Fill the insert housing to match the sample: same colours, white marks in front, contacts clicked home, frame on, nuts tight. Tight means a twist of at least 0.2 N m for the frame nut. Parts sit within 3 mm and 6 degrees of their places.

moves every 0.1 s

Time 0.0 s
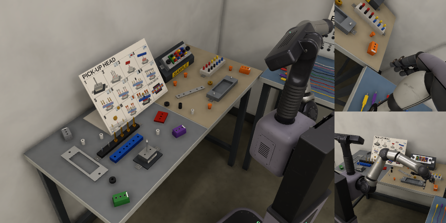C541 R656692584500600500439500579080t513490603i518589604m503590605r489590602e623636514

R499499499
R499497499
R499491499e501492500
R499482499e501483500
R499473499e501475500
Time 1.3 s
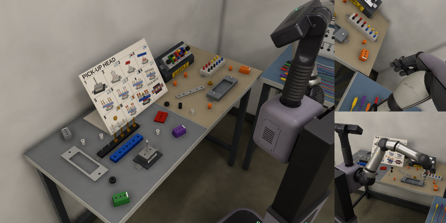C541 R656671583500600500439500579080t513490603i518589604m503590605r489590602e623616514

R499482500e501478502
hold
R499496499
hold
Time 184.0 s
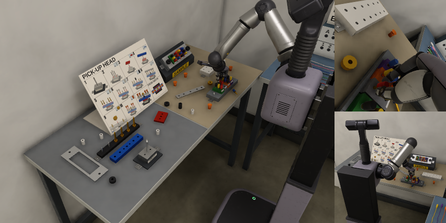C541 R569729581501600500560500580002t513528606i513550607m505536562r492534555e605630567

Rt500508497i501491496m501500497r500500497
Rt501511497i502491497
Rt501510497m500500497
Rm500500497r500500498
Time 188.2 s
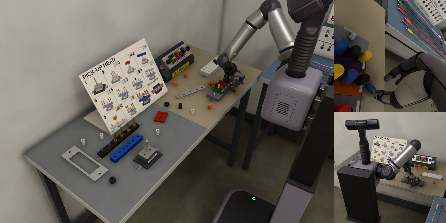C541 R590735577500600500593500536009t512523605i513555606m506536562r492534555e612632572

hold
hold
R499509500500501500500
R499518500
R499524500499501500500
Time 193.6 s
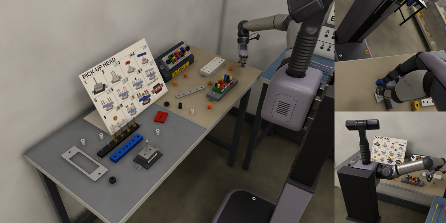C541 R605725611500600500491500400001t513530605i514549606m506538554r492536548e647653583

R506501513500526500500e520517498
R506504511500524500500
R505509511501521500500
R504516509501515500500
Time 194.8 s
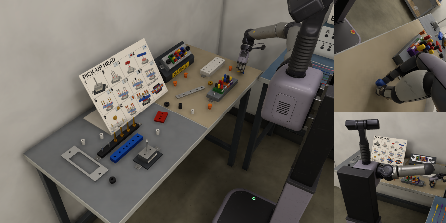C541 R607739618500600500454500411001t513530605i514549606m506538554r492536548e649662584

hold
R500502498t502510496i501491497
R500505498
R500508498500501500500e500507501
R499508499
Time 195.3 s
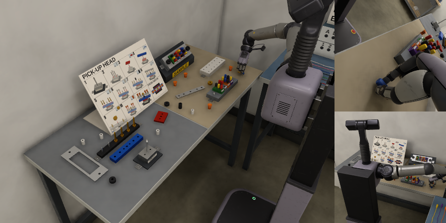C541 R607741617500600500454500411001t514530605i513549606m506538555r492536548e649663584

R500506499
Rt500508498i501493498
Rt500503499i500498499
Rt500499500i500501500
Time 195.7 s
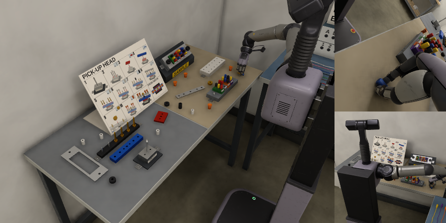C541 R607742617500600500454500411001t514529605i513550606m506538555r492536548e649664584

Rt500498500i500502500
Rt500497500i499504500
Rt500496500i499505500
Rt499494499i499508499m500499503r500499503
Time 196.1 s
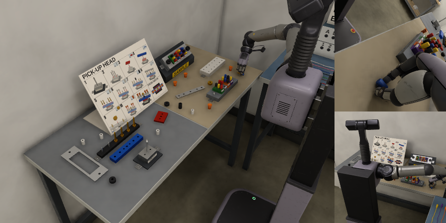C541 R607743617500600500454500411005t514527605i513551606m506538555r492536548e649664584

Rm500499504r500499504
Rm499501504r500499505
R499499499t499500500i500501500m499501503r500499504
Rt500503500i501499500m500500504r500499503
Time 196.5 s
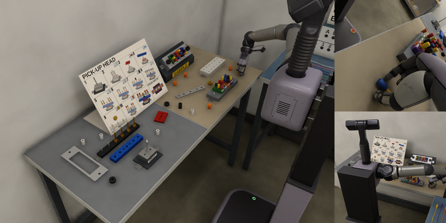C541 R607743617500600500453500411013t513522604i512558605m505538559r492534553e649664584

Rt500508499i501494499m500499502r500500501
Ri501493499m500499498r500500498
Rt500506499m500500497
Rt500498501i500502501m500500502r500500501
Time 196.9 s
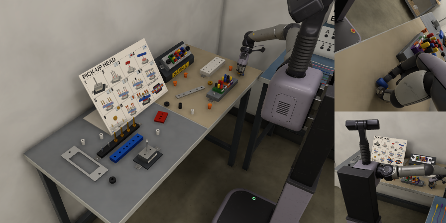C541 R607743617500600500453500411003t513529603i514552604m505536559r492534553e649664584

Rt499495501i499503501m500499503
Ri499503501
Rt500497500m500500501r500500501
Rm500501501
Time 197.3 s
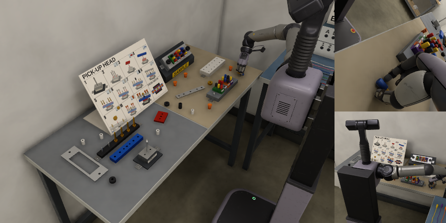C541 R607743617500600500454500411008t512524604i513555605m505536562r492534555e649664584

hold
hold
hold
R500483499
R500466499
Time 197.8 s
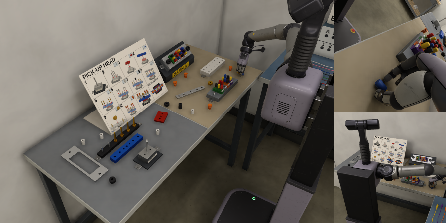C541 R607742617500600500453500411009t513524604i513555605m505537562r492534555e649664584

R501455498500498499500
R503455496500495499500
R503468497499489497500
R502481497498483496500
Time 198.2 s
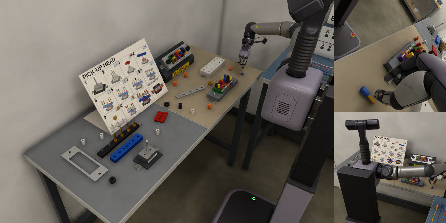C541 R608729617500600500458500409009t513524604i513555606m505537562r492534555e655662582

R500491498498478494500
R499495498498476494500
R499497498498475494500
R500497498499475494500
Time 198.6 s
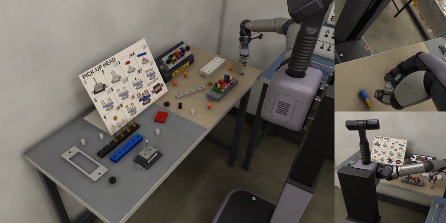C541 R608726617506600499478500402009t513524604i513555606m505537562r492534555e646658584

R500498498499475493500
R500498498500475493500
R500498498500475493500
R500498498501475494500
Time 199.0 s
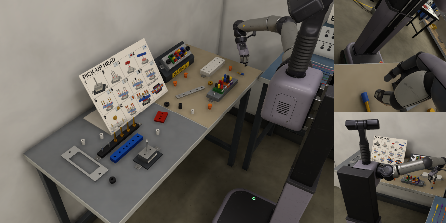C541 R609726617513599501505500400009t513524604i513555606m505537562r492534555e638656585

R501498497501475494500
R501498497502475494500
R501498497502475494500
R501498497503475494500
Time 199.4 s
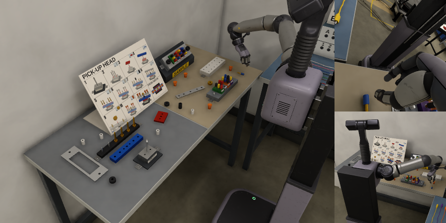C541 R609726616519598507536500407009t513524604i513555606m505537562r492534555e635654584

R501498497503476494500
R501498497503476494500
R501498497504475495500
R501499497504475495500
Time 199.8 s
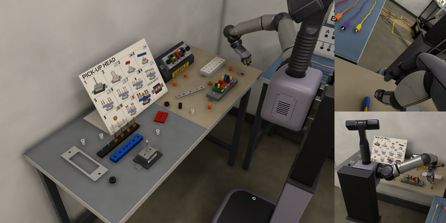C541 R610725616522596515557500418009t513524604i513555606m505537562r492534555e633651584

R501499497504475496500
R502499497504475496500
R502499497505475496500
R502499497505475496500
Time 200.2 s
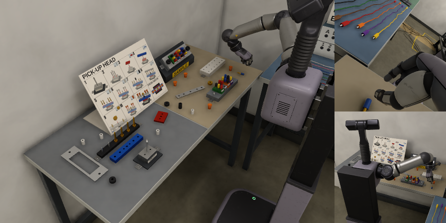C541 R610725616521594526578500437009t513524604i513555606m505537562r492534555e635648583

R502499496506476496500
R502499496506476497500
R502499496506475498500
R503500497506475498500
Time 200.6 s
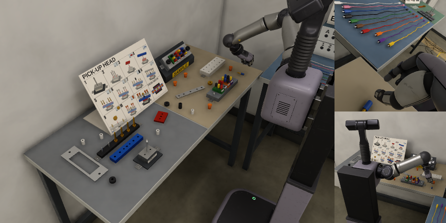C541 R611725615515591538593500463009t513524604i513555606m505537562r492534555e637645582

R503500497506475498500
R503500497506475499500
R502500497506475499500
R502500497506476500500
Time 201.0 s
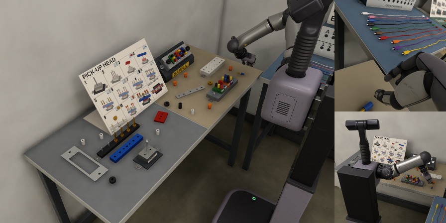C541 R611725615506589546599500487009t513524604i513555606m505537562r492534555e642643580

R503500497506476500500
R503501497506475500500e519495494
R503501497506475501500
R503501497506475501500e510485490
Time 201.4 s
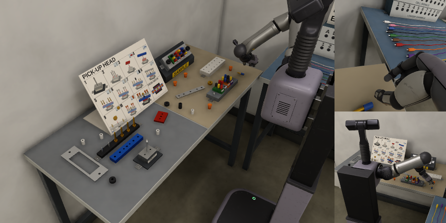C541 R612726615490585552598500518009t513524604i513555606m505537562r492534555e647641579

R503501497506475502500e498474487
R503500498506475502500e487467485
R503500498506476502500e481466485
R503500499506476503500e478470485
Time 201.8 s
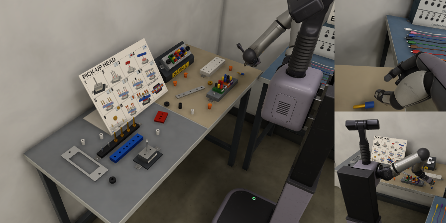C541 R612726614474581553590500544009t513524604i513555606m505537562r492534555e645632574

R503501499505476503500e479476487
R503501499505475503500e481481489
R503502498504475503500e484487492
R503502499504475504500e488492495
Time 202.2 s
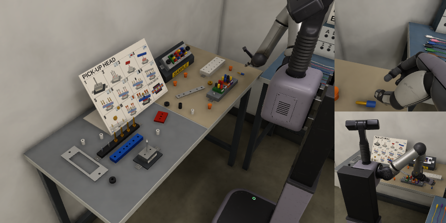C541 R613726614457576548575500567009t513524604i513555606m505537562r492534555e639625571

R503502499504475505500e491496498
R503503499504476505500e494500502
R504508498503478504500e495508507
R504515497502482503500e497516513
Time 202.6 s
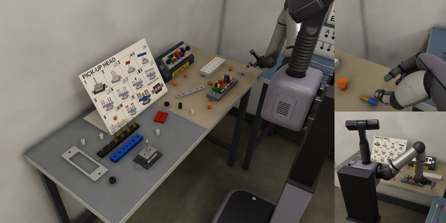C541 R614727614442572538555500584009t513524604i513555606m505537562r492534555e637625571

R503526497e501526519
R502532498e505533521
R501526499500498501500
hold
